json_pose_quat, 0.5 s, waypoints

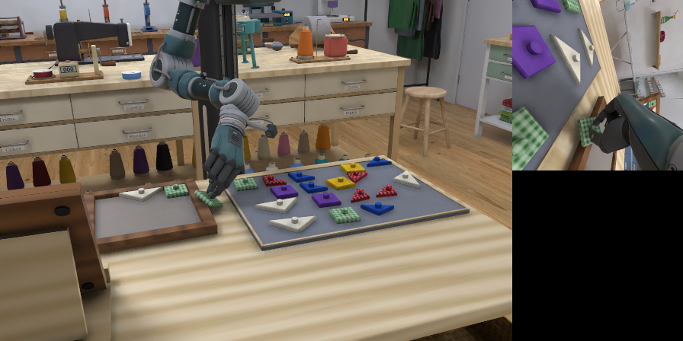R 333 -462 42, -28 -50 -82, 86 -51 1, 1, tips 15 35 124, 16 57 125, 6 44 71, -10 41 63, -21 39 57. Base. Camera 1032 -1111 458, -62 70 -36, 76 66 -2
{"arm": {"position": [0.333, -0.462, 0.042], "rotation": [0.153, 0.830, 0.473, -0.255], "gripper": 0.001, "thumb": [0.015, 0.035, 0.124], "index": [0.016, 0.057, 0.125], "middle": [0.006, 0.044, 0.071], "ring": [-0.010, 0.041, 0.063], "little": [-0.021, 0.039, 0.057]}, "base": [0.000, 0.000, 0.000]}

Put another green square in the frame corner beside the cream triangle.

{"arm": {"position": [0.336, -0.456, 0.067], "rotation": [0.104, 0.852, 0.487, -0.165], "gripper": 0.000, "thumb": [0.016, 0.048, 0.120], "index": [0.018, 0.045, 0.120], "middle": [0.006, 0.044, 0.065], "ring": [-0.010, 0.042, 0.057], "little": [-0.021, 0.040, 0.053]}}
